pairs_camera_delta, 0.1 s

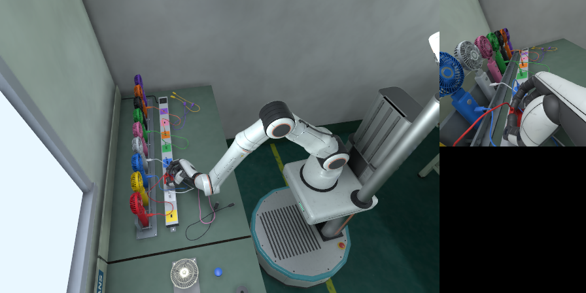R -262 153 1298, -79 42 45, -5 -77 63, 0, tips 25 52 153, 28 82 157, 9 64 89, -14 61 79, -31 60 72. Base. Camera 1137, -1 -64 -77

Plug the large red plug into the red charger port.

position x=+0 y=+3 z=+4 rotation rx=+0.0 ry=+0.0 rz=+0.0 grip=+1 thumb thumb_x=+2 thumb_y=+21 thumb_z=-10 index index_x=+1 index_y=-21 index_z=-13 middle middle_x=+0 middle_y=+0 middle_z=+0 ring ring_x=+0 ring_y=+0 ring_z=+0 little little_x=+1 little_y=-1 little_z=+0 | base forward=+0 left=+0 turn_left=+0.0
